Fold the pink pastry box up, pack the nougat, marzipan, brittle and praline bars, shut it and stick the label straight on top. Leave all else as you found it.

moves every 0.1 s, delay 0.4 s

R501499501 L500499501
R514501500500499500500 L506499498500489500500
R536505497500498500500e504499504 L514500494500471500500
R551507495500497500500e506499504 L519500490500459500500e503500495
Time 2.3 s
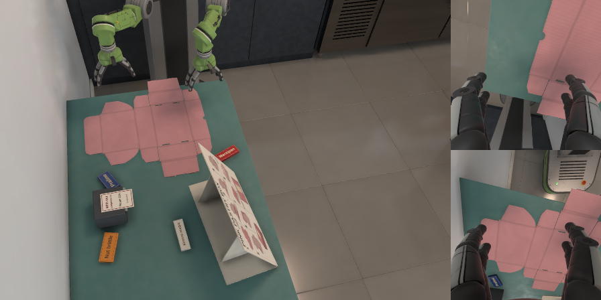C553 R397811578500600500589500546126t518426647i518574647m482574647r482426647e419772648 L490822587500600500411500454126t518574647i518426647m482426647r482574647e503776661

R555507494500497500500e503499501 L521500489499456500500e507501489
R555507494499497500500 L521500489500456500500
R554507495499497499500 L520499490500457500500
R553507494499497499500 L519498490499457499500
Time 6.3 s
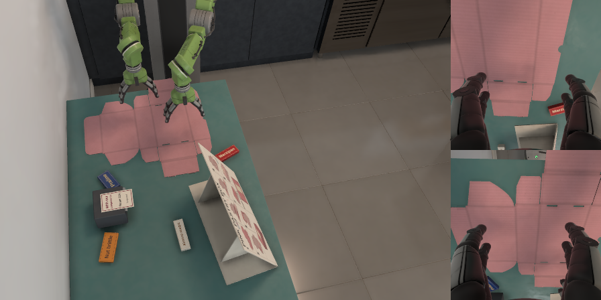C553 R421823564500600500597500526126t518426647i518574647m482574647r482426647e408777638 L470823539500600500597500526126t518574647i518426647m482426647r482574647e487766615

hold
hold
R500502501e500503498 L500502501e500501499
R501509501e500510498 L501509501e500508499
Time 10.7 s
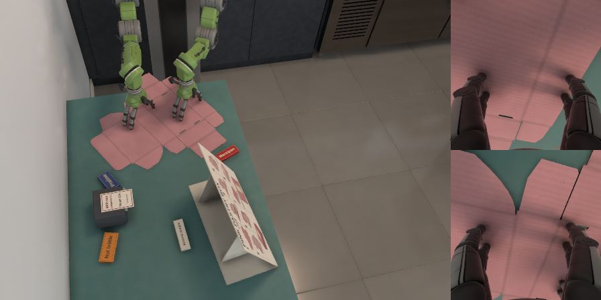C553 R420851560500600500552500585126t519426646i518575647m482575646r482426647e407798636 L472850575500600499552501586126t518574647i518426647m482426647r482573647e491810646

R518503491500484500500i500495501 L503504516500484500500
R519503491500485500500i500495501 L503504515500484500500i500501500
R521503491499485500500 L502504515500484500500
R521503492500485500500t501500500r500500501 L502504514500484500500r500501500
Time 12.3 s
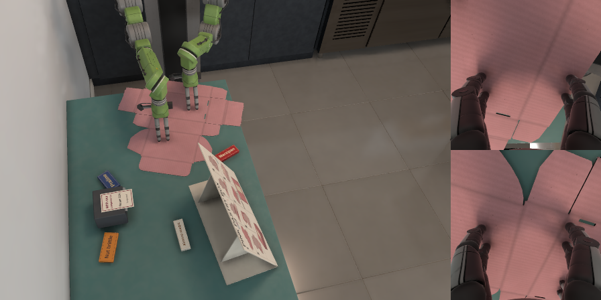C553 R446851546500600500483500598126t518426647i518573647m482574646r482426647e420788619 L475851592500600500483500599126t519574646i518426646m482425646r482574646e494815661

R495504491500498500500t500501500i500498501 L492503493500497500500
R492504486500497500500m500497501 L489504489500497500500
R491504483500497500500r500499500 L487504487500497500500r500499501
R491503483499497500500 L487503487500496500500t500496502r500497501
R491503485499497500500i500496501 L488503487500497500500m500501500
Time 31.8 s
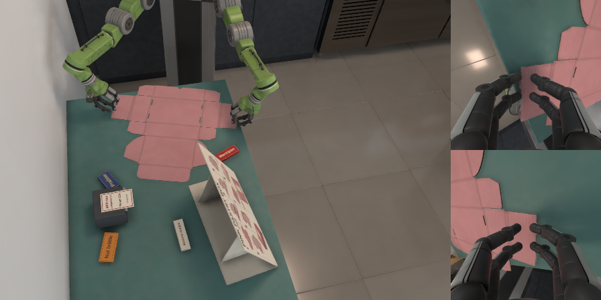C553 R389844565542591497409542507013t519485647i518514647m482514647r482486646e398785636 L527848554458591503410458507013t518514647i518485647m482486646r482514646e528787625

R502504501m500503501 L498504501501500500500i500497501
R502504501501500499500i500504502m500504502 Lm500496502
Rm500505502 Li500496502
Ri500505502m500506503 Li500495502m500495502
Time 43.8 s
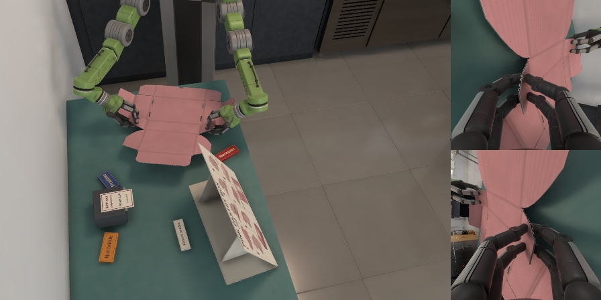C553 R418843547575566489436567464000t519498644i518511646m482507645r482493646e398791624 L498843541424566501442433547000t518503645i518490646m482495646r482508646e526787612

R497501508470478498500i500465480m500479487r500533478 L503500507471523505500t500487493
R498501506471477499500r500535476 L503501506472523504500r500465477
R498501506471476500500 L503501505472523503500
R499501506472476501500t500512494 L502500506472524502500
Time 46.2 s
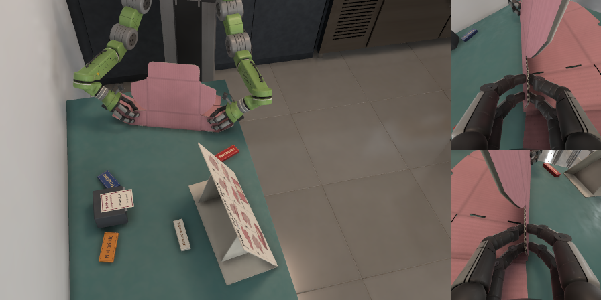C553 R417843551576562480493477403000t518494646i518507644m482509646r482496645e399804635 L500843545422562493510524597000t518507646i518494643m482493646r482506646e527800623

R511494506516532514500r500529479 L489494506514467484500t500484492i501527487m501530480r501469478
R514495509510535513500 L487494510510466486500t499486493i501529485m501531479
R517496510506536511500 L485495511506465488500
R518497509505536509500 L484496510504464490500i501531483r501470479
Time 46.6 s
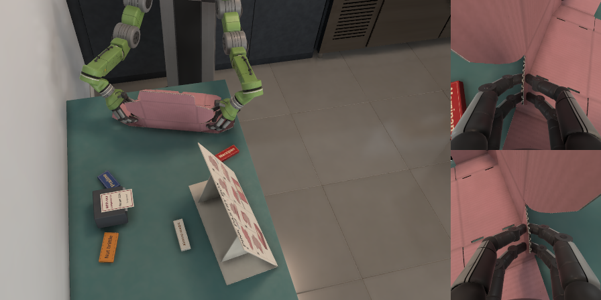C553 R417842548558579478452511413000t518497645i518509645m482509646r482495646e403802634 L499841541440579488467490594000t518504645i518491644m482493646r482506646e522798624

R518498507504536509500t500515492i500468482m500473484r500527482 L483497509503464490500
R519500504503536509500i500467480 L482499506502464490500
R519502502502536509500 L482500504500464490500
R519503501501536510500t500517490i500469481m500473484r500526483 L482501503499464490500t500484491i501528484m501530480
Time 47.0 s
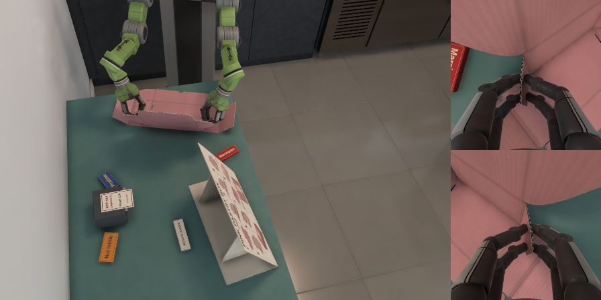C553 R422840550530590468413512452000t518497645i518510646m482509646r482497644e411803643 L495839545465590474422488562000t518503645i518490646m482493646r482506645e515800634

R517504500500532509500 L484501502499468491500i501527485
R504504498501508501500t501519489i500471483e504495497 L496501499501493499500e496502494
R490504497503481493500e489499501 L509501497504519507500t500482490i501525486e509505496
R483505498504467488500e483501499 L516502496505532511500e516501493
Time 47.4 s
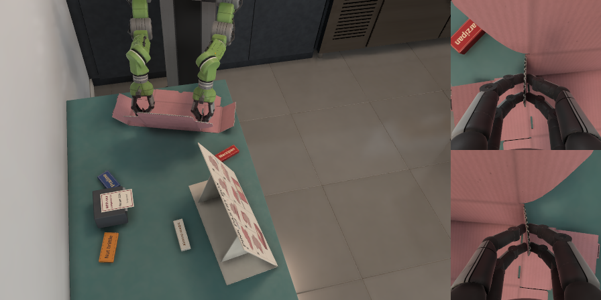C553 R428838551499593464400500504000t518495646i518508645m482510645r482497644e418803647 L489838547496593464401500512000t518505646i518493645m482493646r482506645e509800641

R482505497503465487500 L516502495505535513500
R482506496503464487500 L517503494505536513500
R484505496503466489500m500475485 L515503493504534512500
R491504498502478493500 L509502496503522507500
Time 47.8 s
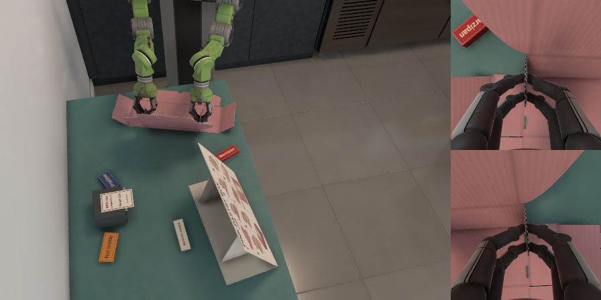C553 R429838550500594467400502504000t518495646i518508645m482509645r482497644e419800645 L488838546494594467401498512000t518505646i518493645m482493645r482506645e507800639

Li501528485
L500499504500502500500
hold
hold
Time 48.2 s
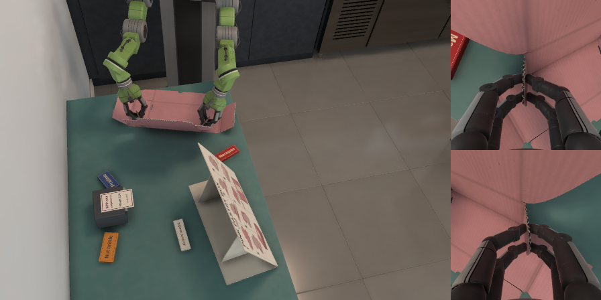C553 R422839549531592477411520459000t518496645i518509646m482509645r482496644e412799639 L494839543465592483419480556000t518504645i518492645m482494646r482506645e514797631

Rt500513493i500476487m500480490r500521488 Lt500488494i500522489m500523487r500476486
R500501501t500505498i500491497m500493497r500508497 Lt500496498i500508497m500508496r500491496
Rt500499500i500500501m500501500r500499500 Lt500501500i500500501m500499500r500501500
R501501502t500499500i500501500r500499500 Lt500501500i500499500m500499500r500501500
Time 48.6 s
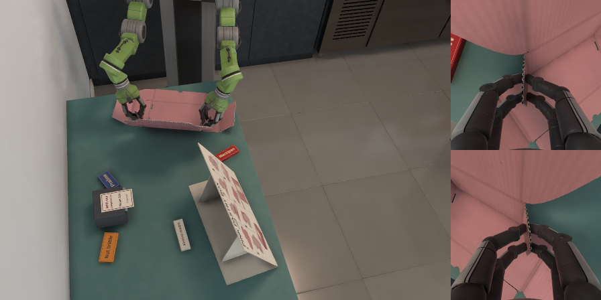C553 R422839549533592478412521456000t518496645i518509646m482509645r482496644e411798637 L495839544464592484421479558000t518504645i518491645m482494646r482506645e515796629

Rt500498500i500501500m500501500r500498500 Lt500502500i500499500m500499500r500501500
Rt500498500i500501499m500501500r500498500 Lt500502500i500499499m500498500r500502500
R500500501500499500500t500492500i500505499m500506500r500493500 L500499500t500507500i500495499m500495499r500506500
R500500501t500487500i500512499m500513500r500485501 Lt500513501i500488500m500488500r500513500
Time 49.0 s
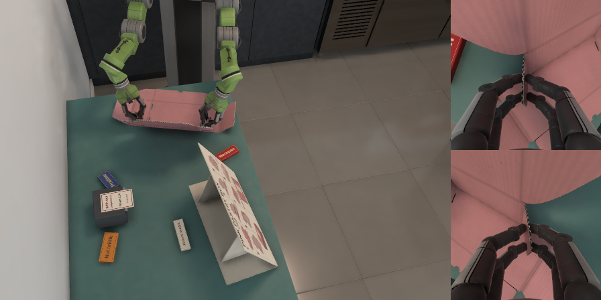C553 R422839549533592479413521456000t518495646i518511647m482511645r482495645e411798637 L495839544464592484421479558000t518505645i518489647m482492646r482508646e515796629

Rt500488501i500511500m500511501r500487502 Lt500512501r500511500
Ri500506501m500506501 Li500494501r500507501
Rm500500501 Lt500503500
Li500501500
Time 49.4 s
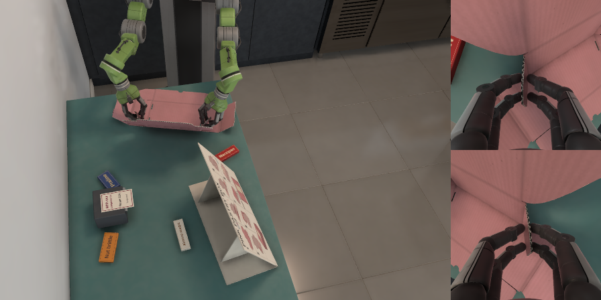C553 R422840549533592479413521455008t518490646i518514646m482514645r482491645e411798637 L494839544464592485421479558008t518510645i518486646m482489646r482512646e515796629

R500499501t500499500i500499500r500499500 Lt500501500i500501500
L500499501
R500498501
L500498501
R499498502 L501498501
R498496502 L502496502
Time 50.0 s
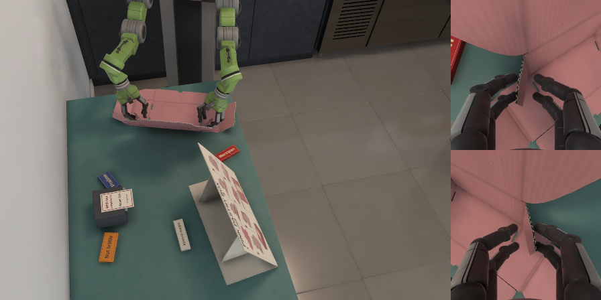C553 R422840549533592479413521455026t518480647i518522647m482521647r482480647e411798637 L494839544464592485422479558026t518521646i518479646m482479646r482521647e515796629

R497491502 L503491503
R494482504 L506482504
R490475507500498500500 L510475506500502500500
R485474511497489501500 L517474509498511500500
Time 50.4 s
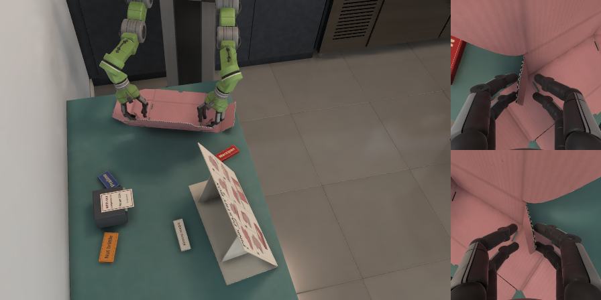C553 R422839549533592479413521455026t518479647i518521647m482521647r482479647e411798637 L495838544464592485422479558026t518521646i518479646m482479646r482521647e515796629

R479478514495478501500 L522478511495522500500
R476488515493467501500 L525488512493532499500
R475497515491459502500 L525497513491540499500
R476502515490456503500 L525501512490543499500
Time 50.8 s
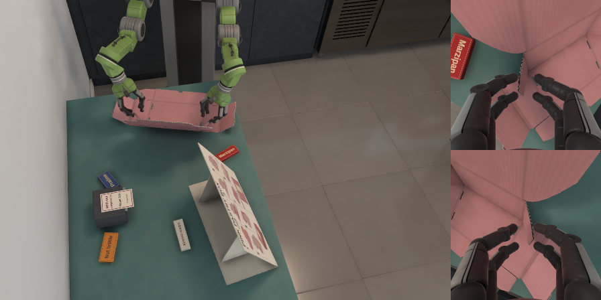C553 R419831551533592479414520452026t518479647i518521647m482521647r482479647e410795638 L498830545464592485423480561026t518521646i518479646m482479646r482521647e516793629

R477503515490456503500 L523503513490544499500
R482504514488456502500 L518504514488543499500
R488504514486457502500 L511505514486542499500
R492505513484457502500 L505505514484542499500
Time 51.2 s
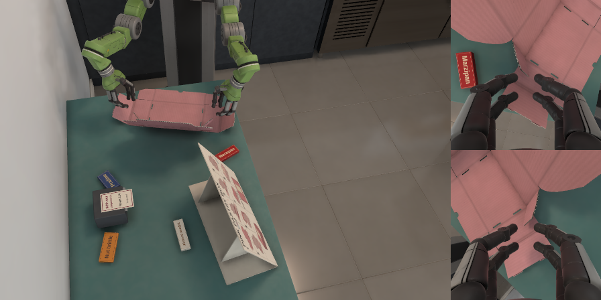C553 R409827558539591487449509414026t518479647i518521647m482521647r482479647e406792638 L509826550459591493463490592026t518521646i518479646m482479646r482521647e520790628

R495506513483457502500 L502505514483542500500
R497506512483458501500 L499506514483541500500
R498507511483458501500 L498507514482541500500
R498507511482459501500 L497508514482542501500
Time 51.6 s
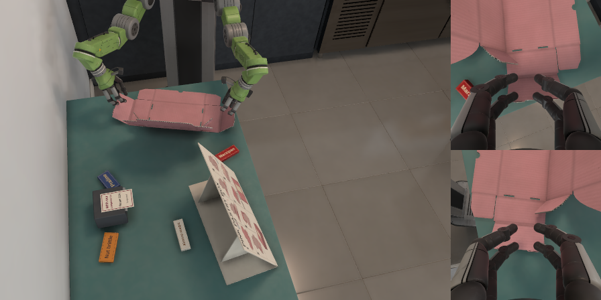C553 R402828565541591495512489401026t518479647i518521647m482521647r482479647e402792637 L516828556459591502526510596026t518521646i518479646m482479646r482521647e523790627

R498507512482459501500 L497508514482542501500
R498507512482458501500 L497507514482541501500
R499506510483461501500 L497506513483538501500
R499504507489475500500 L498503508490524500500
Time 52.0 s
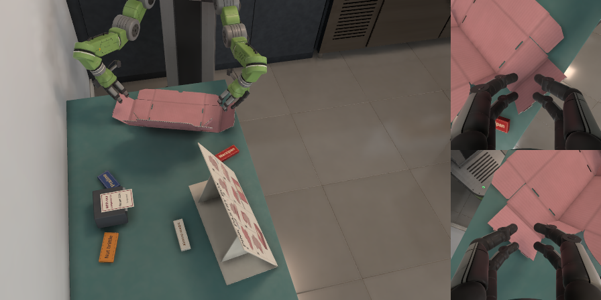C553 R401832569541591497568468434026t518479647i518521647m482521647r482479647e402795640 L516831562459591502576532557026t518521646i518479646m482479646r482521647e522794631

L500501503497509500500
hold
Re502479503 Le498480505
hold
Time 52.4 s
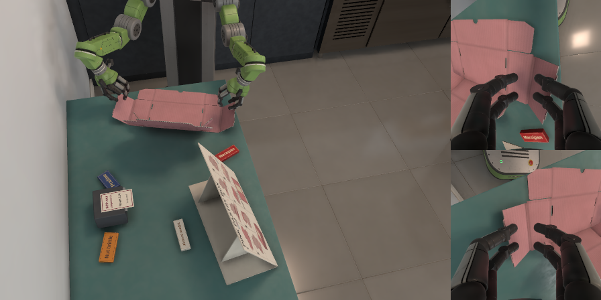C553 R400835574541591498591459491026t518479647i518521647m482521647r482479647e403798644 L515834567459591502591541498026t518521646i518479646m482479646r482521647e521798637

hold
hold
hold
hold
